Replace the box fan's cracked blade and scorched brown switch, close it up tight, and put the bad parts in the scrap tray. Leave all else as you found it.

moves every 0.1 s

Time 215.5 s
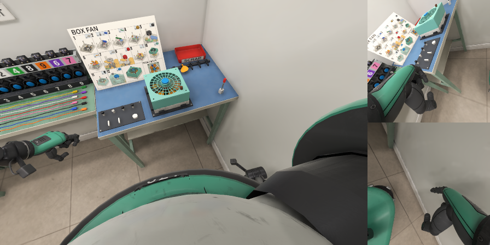C559 R581703271486586451567545560088t517528607i524621617m503639615r491540566l479539560e573591219 L388635297499600501457500410016t517475606i517431608m507456574r490460566l479461559e396574196 E485559

R487487519500482500500i497502499m503502498e519497508 L501478494
R486487520500481500500i497502499m504501499e514499508 L502478495
R486487521500481500500 L504478496
R486487521500481500500m503497502 L505479497
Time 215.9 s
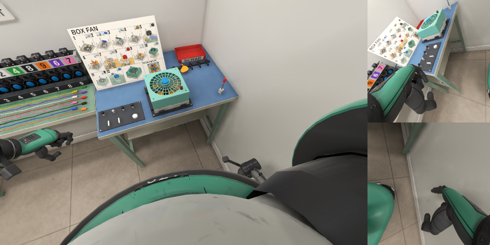C559 R576698279499586449548545576089t517528607i522621617m505642611r491540566l479539560e580590222 L389625295499600501457500410016t517475606i517431608m507456574r490460566l479461559e395570193 E485559

R486487521500481500500m501495504 L507479498
R486487521500482500500m500495504 L510480500
R486487520499482500500i500502499m499495504 L512481501
R486487520500481500500m499495504 L512482502
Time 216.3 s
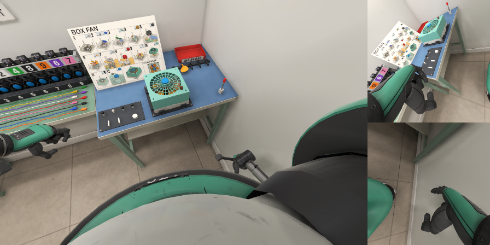C559 R570692288514586451525545586087t518528607i522619618m504640614r491540566l479539560e583590227 L393617295499600501457500410016t517475606i517431608m507456574r490460566l479461559e394568191 E485559

R486487520500481500500i501502499 L512483503
R486486520500481500500m502497502 L512484503
R486486520500481500500i499502499m504500500 L509488502
R487486520500481500500i498502499m504502498
